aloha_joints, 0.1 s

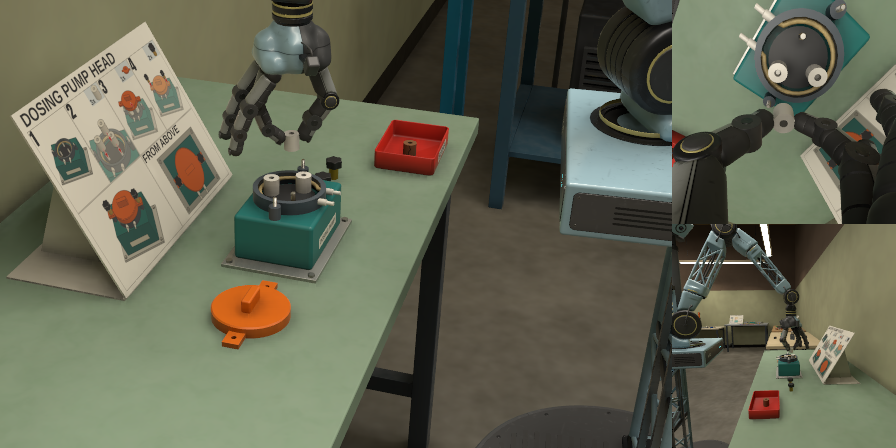R joints -22 20 -17 121 8 40 -28, 588 66 171, 0 0 -100, 88 47 0, 17, tips 0 -22 175, 30 94 176, 0 19 177, -30 96 176. Torso joints 496. Camera 248 1566 856, 15 -86 -48, -98 -19 3
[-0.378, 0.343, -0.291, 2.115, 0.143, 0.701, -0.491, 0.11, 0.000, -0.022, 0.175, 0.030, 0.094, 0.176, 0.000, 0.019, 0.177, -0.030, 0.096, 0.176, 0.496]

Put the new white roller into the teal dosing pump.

[-0.463, 0.335, -0.268, 2.123, 0.134, 0.701, -0.377, 0.01, 0.000, -0.009, 0.170, 0.030, 0.094, 0.176, 0.000, -0.002, 0.169, -0.030, 0.095, 0.176, 0.496]
